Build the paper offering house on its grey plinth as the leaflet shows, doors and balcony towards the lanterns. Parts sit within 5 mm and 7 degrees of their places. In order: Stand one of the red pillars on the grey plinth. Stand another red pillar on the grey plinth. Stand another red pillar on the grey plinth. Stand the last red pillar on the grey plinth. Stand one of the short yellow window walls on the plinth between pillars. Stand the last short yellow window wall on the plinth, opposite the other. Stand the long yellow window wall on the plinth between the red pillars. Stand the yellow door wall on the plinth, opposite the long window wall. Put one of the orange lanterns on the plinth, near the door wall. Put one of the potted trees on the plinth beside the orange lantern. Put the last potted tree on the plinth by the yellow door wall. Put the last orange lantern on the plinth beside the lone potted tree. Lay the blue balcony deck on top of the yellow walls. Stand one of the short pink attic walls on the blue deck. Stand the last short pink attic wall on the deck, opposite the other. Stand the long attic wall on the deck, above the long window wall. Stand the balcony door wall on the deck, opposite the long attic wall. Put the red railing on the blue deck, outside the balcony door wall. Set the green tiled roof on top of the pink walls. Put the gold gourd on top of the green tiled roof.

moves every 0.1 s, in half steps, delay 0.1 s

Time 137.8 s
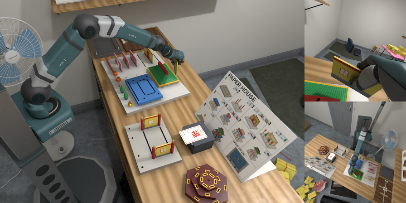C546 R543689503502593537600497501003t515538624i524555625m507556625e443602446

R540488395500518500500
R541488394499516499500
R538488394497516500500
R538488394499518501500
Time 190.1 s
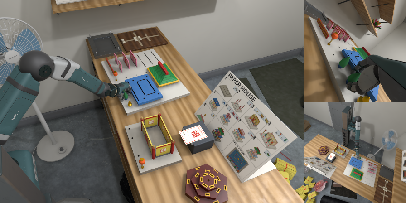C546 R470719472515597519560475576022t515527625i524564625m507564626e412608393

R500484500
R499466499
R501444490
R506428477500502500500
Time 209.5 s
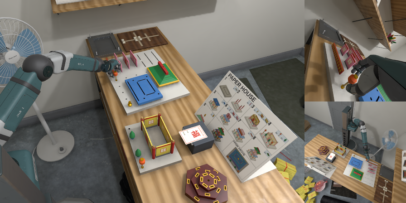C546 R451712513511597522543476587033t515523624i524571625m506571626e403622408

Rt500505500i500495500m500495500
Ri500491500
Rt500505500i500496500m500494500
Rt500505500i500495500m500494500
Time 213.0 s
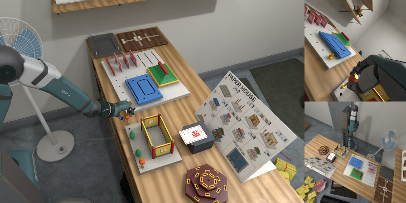C546 R476706420519597514579476556019t515529625i524562625m506564625e407587366

Rt500506498i500498499
hold
hold
R501500499
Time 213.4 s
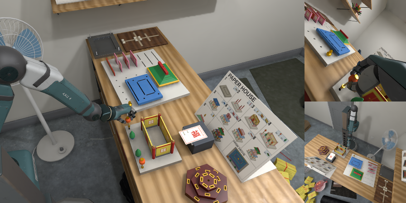C546 R476707418519597514580476555019t515529624i524562625m506564625e408587366

hold
R501500499
R501500499
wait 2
R500500500497498500500
R500502503494498503500
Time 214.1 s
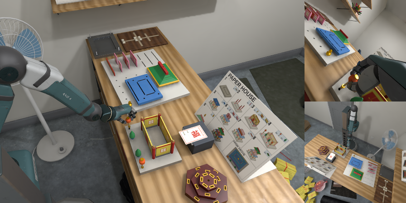C546 R477707418519597513579476556019t515529624i524562625m506564625e408588366

R500502503496498504500
R500502503496498504500
R500504503
R500506500
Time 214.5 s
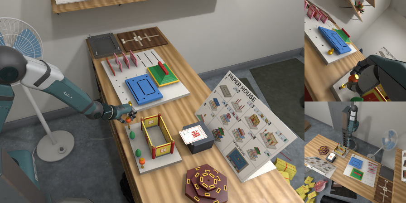C546 R477708419517598510579480558019t515529624i524562625m506564625e408588366

R500508500
R500508500
hold
hold
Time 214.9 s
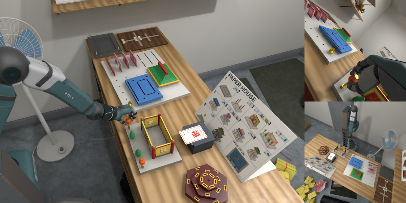C546 R477709419517598510579480558019t515529624i524562625m506564625e409588367

hold
R500504500
R500510500
R500512500
R500510500
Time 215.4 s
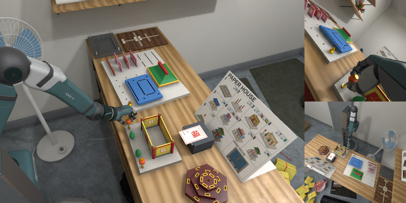C546 R477711419517598511579480558019t515529624i524562625m506564625e410589367

R500506500
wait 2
Rt500503500i500499500m500498500
Rt500501500i500499500m500499500
Rt500498500i500502500m500502500
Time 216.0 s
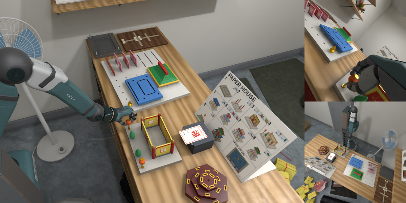C546 R477712419517598511579480558020t515528624i524563625m506564626e411590368

Rt500496500i500504500m500504500
Rt500494500i500507500m500507500
Rt500496500i500506500
Rm500503500
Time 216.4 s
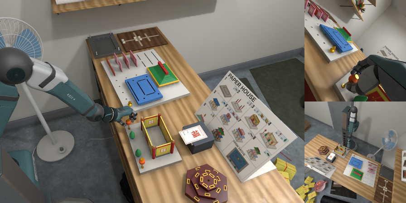C546 R477712419517598511579480558030t515524625i524568625m506569626e411590368

hold
R500490500
R500474500
R508456506t500489500i500512501m500511500
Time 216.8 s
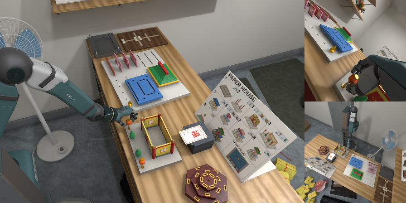C546 R477710419517598511579480558033t515523624i524570625m506571626e409588367

R524442516t500487500i500514501m500513500
R545450531500502503500i500512500
R565476545
R566498547500502503500
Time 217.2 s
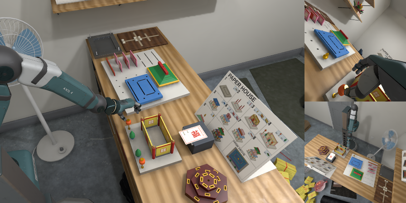C546 R483700423516598510580481557058t515511624i524584626m506583626e409588366

R552506535t500499500
R531504520500500500500
R513502507500500500500
hold
